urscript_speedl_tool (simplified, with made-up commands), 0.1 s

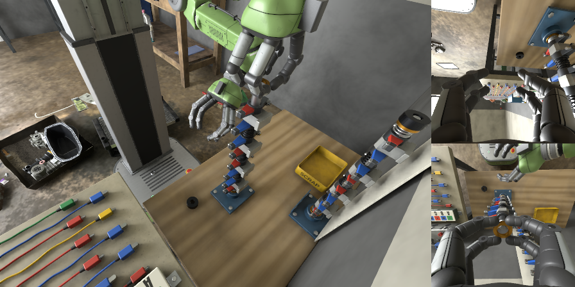R 85 185 292, 0 100 0, 74 0 67, 8, tips 19 -13 129, 18 11 130, -18 11 129, -18 -11 130. L -7 395 396, -45 74 -50, 74 0 -67, 50, tips 19 33 147, 18 -33 147, -18 -33 147, -18 33 147. Base. Camera 1285, 4 75 66, 100 -5 0

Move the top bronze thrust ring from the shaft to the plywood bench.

right: speedl(in_tool([-0.001, -0.095, -0.065, -0.04, 0.00, 0.00]), a=5)
right: rq_move(255)
right: set_thumb([0.000, 0.000, 0.000])
right: set_index([0.000, 0.000, 0.000])
right: set_middle([0.000, 0.000, 0.000])
right: set_ring([0.000, 0.000, 0.000])
left: speedl(in_tool([0.000, 0.000, 0.000, 0.00, 0.00, 0.00]), a=5)
left: rq_move(155)
left: set_thumb([0.000, 0.000, 0.000])
left: set_index([0.000, 0.000, 0.000])
left: set_middle([0.000, 0.000, 0.000])
left: set_ring([0.000, 0.000, 0.000])
set_base([0.000, 0.000, 0.00])
